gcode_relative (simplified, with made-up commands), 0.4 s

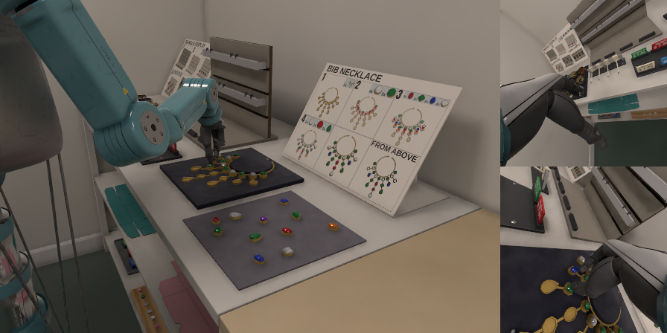R 498 -226 37, 0 0 -100, 97 24 0, 14, tips 15 26 124, 16 67 125, 6 43 74. L 371 283 238, 0 0 -100, -100 0 0, 96, tips 15 12 123, 21 -106 124, 4 -106 125. Base. Camera -297 -807 418, 80 47 -39, 51 -86 0

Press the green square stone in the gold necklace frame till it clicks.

T1 G91 G1 X-9.6 Y-14.2 Z19.5 A0.0 B0.0 C0.0 S13.5
